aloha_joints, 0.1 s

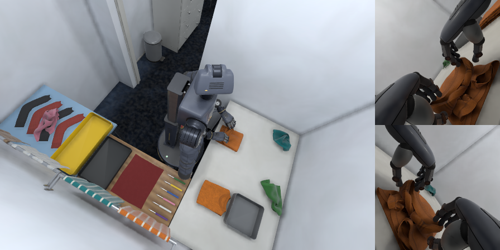R joints 12 28 -91 119 -60 -73 70, 314 16 835, 60 5 -80, 70 46 55, 30, tips 15 24 125, 21 69 125, 4 69 125, -13 69 122, -28 71 109. L joints -46 13 -5 127 65 -17 -78, 322 143 835, 58 -13 -80, -63 55 -55, 30, tips 15 -24 124, 21 -69 126, 4 -69 126, -13 -69 122, -28 -71 109. Torso joints 749. Base. Camera 73 -525 2085, -5 39 -92, 91 40 12
[-0.797, 0.223, -0.083, 2.216, 1.134, -0.298, -1.355, 0.31, 0.015, -0.024, 0.124, 0.021, -0.069, 0.126, 0.004, -0.069, 0.126, -0.013, -0.069, 0.122, -0.028, -0.071, 0.109, 0.208, 0.495, -1.588, 2.068, -1.045, -1.266, 1.215, 0.31, 0.015, 0.024, 0.125, 0.021, 0.069, 0.125, 0.004, 0.069, 0.125, -0.013, 0.069, 0.122, -0.028, 0.071, 0.109, 0.749, 0.000, 0.000, 0.000]

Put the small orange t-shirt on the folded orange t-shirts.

[-0.788, 0.096, -0.026, 2.276, 0.960, -0.479, -1.242, 0.20, 0.015, -0.029, 0.124, 0.021, -0.063, 0.126, 0.004, -0.063, 0.126, -0.013, -0.064, 0.122, -0.028, -0.067, 0.109, 0.227, 0.485, -1.567, 2.120, -0.941, -1.289, 1.146, 0.20, 0.015, 0.030, 0.125, 0.021, 0.063, 0.126, 0.004, 0.065, 0.125, -0.013, 0.065, 0.122, -0.028, 0.066, 0.109, 0.749, 0.000, 0.000, 0.000]
